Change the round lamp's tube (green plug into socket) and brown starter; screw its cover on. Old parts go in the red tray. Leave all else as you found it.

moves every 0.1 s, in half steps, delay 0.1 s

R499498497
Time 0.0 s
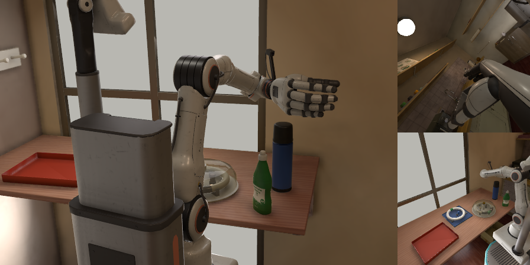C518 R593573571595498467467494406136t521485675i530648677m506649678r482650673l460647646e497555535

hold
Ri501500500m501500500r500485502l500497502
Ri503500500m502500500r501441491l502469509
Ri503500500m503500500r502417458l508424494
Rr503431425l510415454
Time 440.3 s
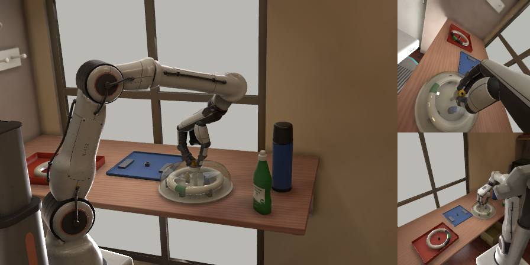C518 R492638602500600500419500559014t521545676i534580678m509581677r486557588l470557579e435557534

Rr500501496l500501497
Ri497489496r499501496l500501497
R499498497500508500500
R499498497500534500500m499490495r499501497l500501497
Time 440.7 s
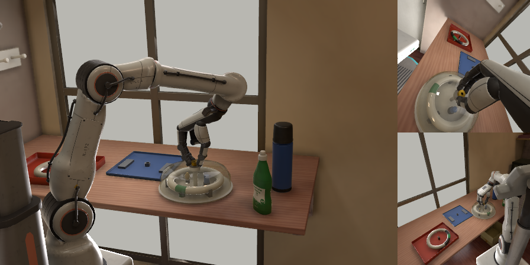C518 R492638602500600500419500559014t521544676i534579678m509581678r486558583l470558575e435556534

R500500500500556500500
R498500499501566498500
R499500497501568498500t502521494r500502499l500501499
R499500497501568498500
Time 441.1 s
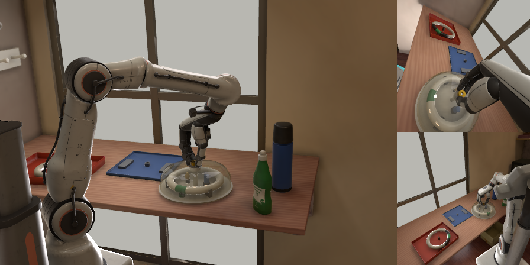C518 R493638602500600499449500586014t521544676i534579678m509581677r486558581l469559573e424553527

R499500497502568496500
R499500497502568496500r499502499
R499502497501566498500
R499502497499566497500
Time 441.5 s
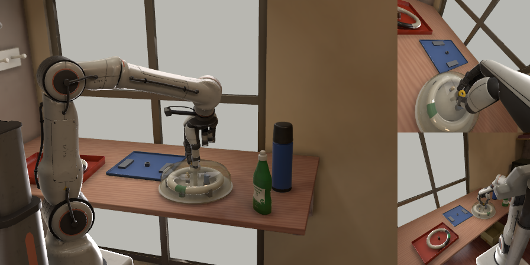C518 R493637602499600500498500600014t521545676i534579678m509581677r486561580l469560572e410551519

R499502497500562496500
R499502497500558496500
R499504497499554497500
R499504497499550497500
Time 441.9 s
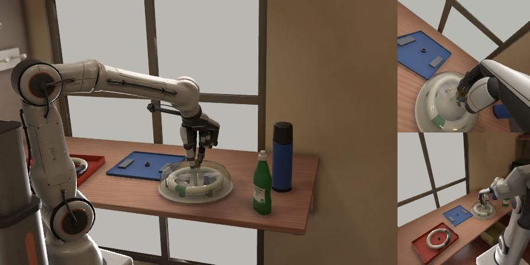C518 R493637602500600500541500591014t521545676i534579678m509582677r485561580l469560572e400552512

R500504496499548497500
R500504496498546499500
R500504496498544499500
R500504496498544499500
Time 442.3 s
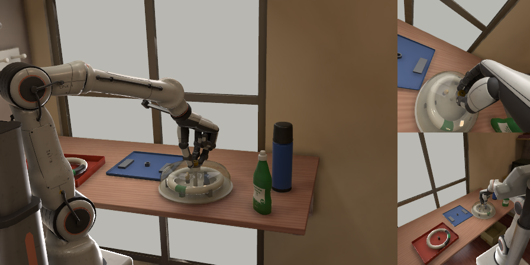C518 R493637602500600501571500571014t521545676i534580678m509582677r485561580l469560572e397553508

R500504496499544497500
R500504496498548499500
R502504496496552498500
R502504496496556498500
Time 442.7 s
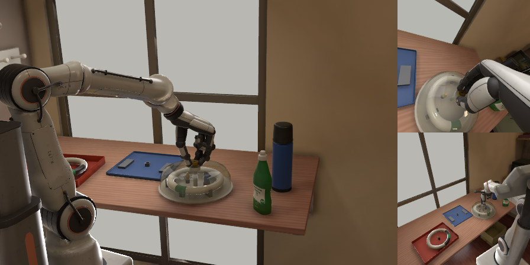C518 R493637602500600502591499543014t521545676i534580678m509582677r485561580l469560572e399553506

R502502496498560499500
R502502494498564499500
R502502496496568498500
R502502496496568498500
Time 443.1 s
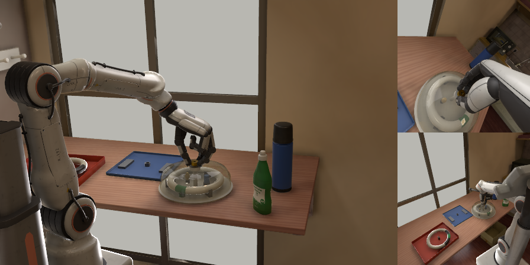C518 R493637602501600502600499498014t522545676i534580678m509581677r485561580l469560572e406551513

R502500496497568501500
R502500496497568501500
R502500496497566501500
R502500496498566499500
